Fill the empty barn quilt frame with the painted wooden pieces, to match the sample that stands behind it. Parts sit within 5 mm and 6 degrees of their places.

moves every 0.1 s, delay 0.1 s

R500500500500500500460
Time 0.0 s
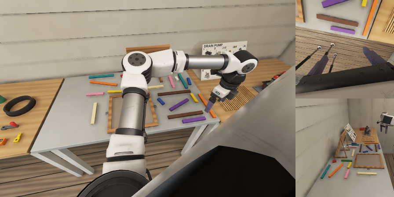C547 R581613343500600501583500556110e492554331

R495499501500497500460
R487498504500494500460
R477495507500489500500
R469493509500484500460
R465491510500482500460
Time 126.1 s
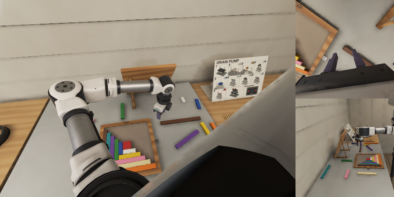C547 R520644353499600503557498582046e436569317

R540502534504518502500
R540502535504517501500
R539502536504517502500
R538503537504518502500
R536506538504518502500
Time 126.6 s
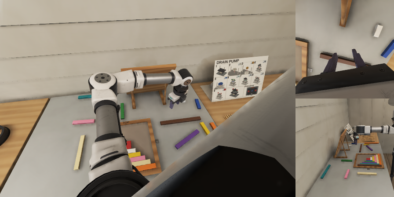C547 R543645372497599510581496559046e461571329

R534509539505517503500
R532513540505516503500
R529517539504516503500
R522522535503515503500
R515523528503512502500
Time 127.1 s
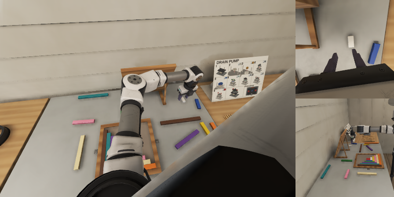C547 R560651393496598518595499530046e486577334

R508522518502507501500
R502519508502503501500
R499514503
R499509501
R499504500
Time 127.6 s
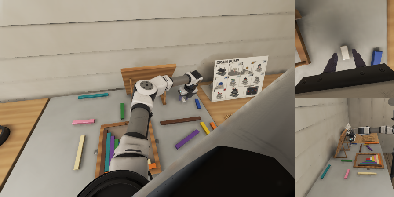C547 R564661399495598521598500521046e496584334

hold
hold
hold
R500500501500500500467
hold
hold
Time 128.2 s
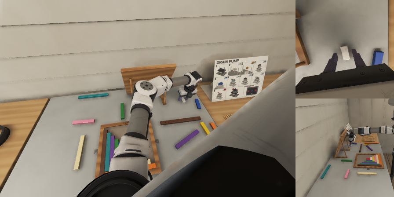C547 R564661399496598521598500521046e496584334

hold
hold
hold
R500499499
R500492498
R500484496500499500500
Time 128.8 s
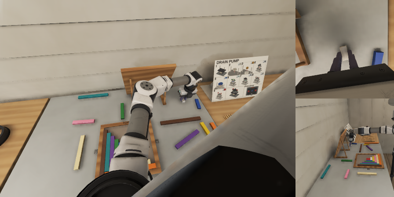C547 R564661399496598521598500521021e496584334

R497481492499493499500
R493483488498486498500
R490485487498482498500
R489486486498481498500e484495500
R489486486498481498500
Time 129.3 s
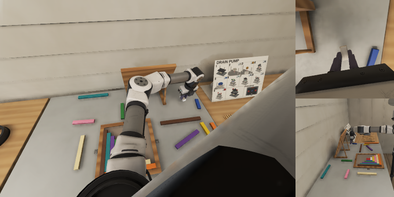C547 R561653394494598518592498538021e491578335

R489487486498481498500
R488487485498481499500
R488488484498482499500
R487489484498482499500
R486491484498481499500
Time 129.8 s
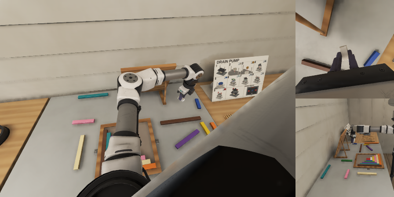C547 R555645386492599513573497568021e482574334

R485492483498481499500
R485493483499481500500
R484495483499481500500
R483496482498481500500
R482498482498481500500
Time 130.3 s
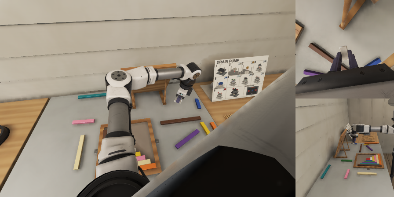C547 R547641377490599508544497590021e472571333

R482499482499481501500
R482500482499481501500
R482501482499482501500
R481502482499482501500
R481503482499481501500
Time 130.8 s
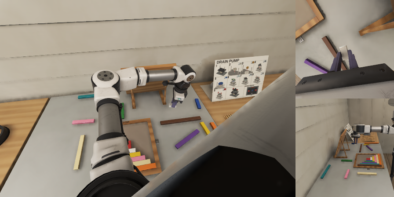C547 R537640367488599502509499600021e462569330

R481503482500481501500
R481503483500481502500
R481503483499481502500
R481503482499481502500
R480503482500482502500
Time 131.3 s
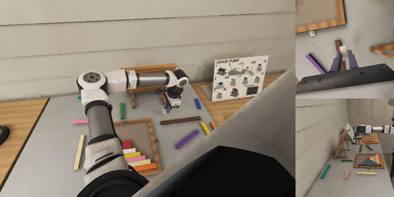C547 R526642357485599497473499596021e453568326

R480503483500482503500
R481503483500481503500
R481503483500481503500
R481503483500481503500
R481503483500482503500
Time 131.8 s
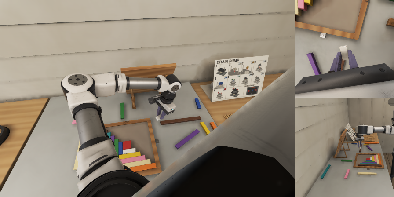C547 R515644347483598492441497581021e443566321

R481503482500482503500
R481503482500481503500
R481503483500481504500
R481503483501482504500e487499489
R481503483501482504500e486500488
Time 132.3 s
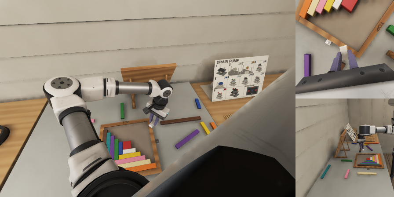C547 R505646338481597486417492555021e435565315

R481503483501482504500
R481503483501482505500
R481504482501482505500
R480504482500482505500
R480504483501482505500
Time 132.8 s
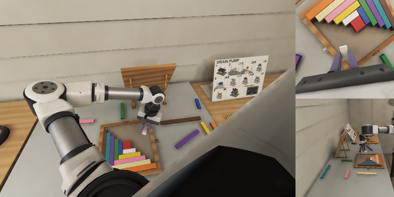C547 R494647328479596481404483523021e427563308

R480504483501482505500
R481503483501482505500
R483502485501484505500
R486502487501488505500
R492502493500493503500
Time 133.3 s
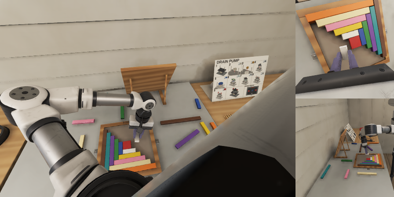C547 R484649319477594476404474490021e421561300

hold
R500500500
hold
R500501500
R500507500
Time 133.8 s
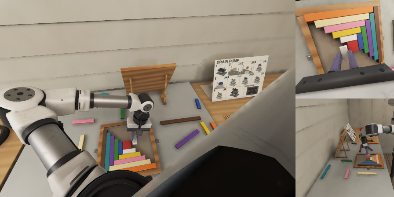C547 R482650317476594474405472484021e420560299

R499514500
R499516500
R499515500
R498511497501500500500
R497508495
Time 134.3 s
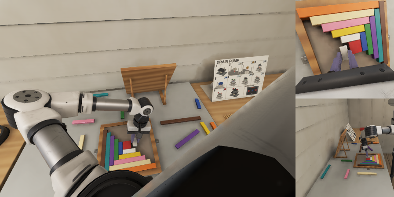C547 R481657317476594474405472484021e420564300

R498505496
R499503497500500499510
R499501499500500500509
hold
R500500500
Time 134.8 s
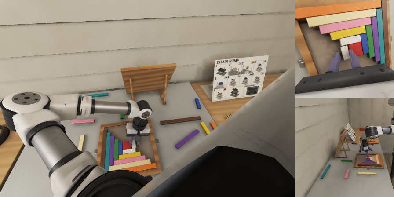C547 R480659315476594475405472484031e419565299

hold
R497500499
R494500499
R494500499
R496500500
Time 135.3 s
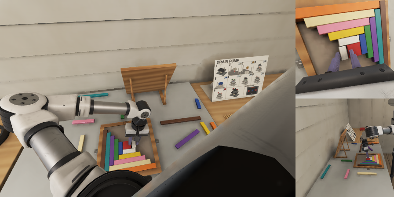C547 R479659315476594475405472484030e418565298

R498500500
hold
hold
R501500500
R503498501
R504492502
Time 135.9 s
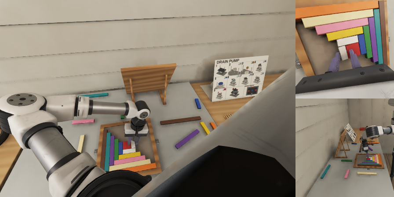C547 R478659315476594475405472484030e418564297

R505485505500500500516
R512479510500501499500
R520478516501501498500
R531482522502502497500e517500520
R540487527502502497500e522504527
